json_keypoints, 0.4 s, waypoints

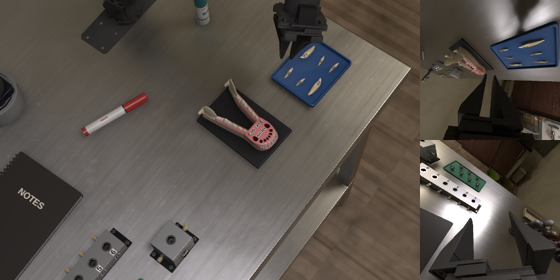R 275 -311 130, 86 8 -51, 41 -70 58, 75. L 402 370 85, 25 -58 -77, 76 61 -22, 15. Camera 749 -150 1166, -30 26 -92, 78 62 -8
{"right": {"points": [171.8, -320.7, 190.1, 255.3, -277.2, 101.9, 294.3, -343.9, 157.1]}, "left": {"points": [372.1, 440.4, 178.2, 415.1, 380.8, 81.8, 388.8, 359.8, 89.2]}}

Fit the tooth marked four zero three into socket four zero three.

{"left": {"points": [383.8, 461.4, 141.2, 420.6, 387.8, 52.1, 387.5, 378.0, 53.2]}}
